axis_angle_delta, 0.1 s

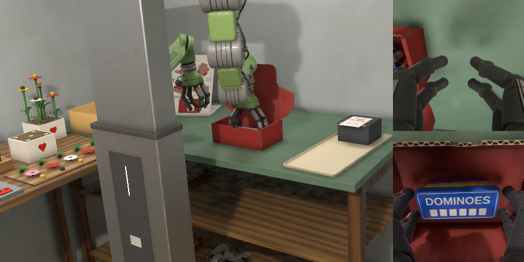R 463 6 45, 0 -1 -100, 0 100 -1, 122, tips 19 -69 147, 18 69 147, -18 69 147, -18 -69 146. L 429 225 130, 10 -7 -99, 1 100 -7, 30, tips 18 23 147, 18 -23 147, -18 -23 147, -18 23 146. Base. Camera -1084 -1077 629, 72 63 -29, 63 -77 -9

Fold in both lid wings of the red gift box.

right position: 0.0 0.0 1.7; gripper: 12.2; thumb: 0.0 0.1 0.0; index: 0.0 0.0 0.0; middle: 0.0 -0.1 0.0; ring: 0.0 0.0 0.0
left position: 0.3 -0.6 1.3; rotation: 0.07 -0.01 -1.00 6.0; gripper: 3.0; thumb: 0.0 0.0 -0.1; index: 0.0 -0.1 0.0; middle: 0.0 0.0 0.0; ring: 0.0 0.0 0.0
base: 0.0 0.0 0.0
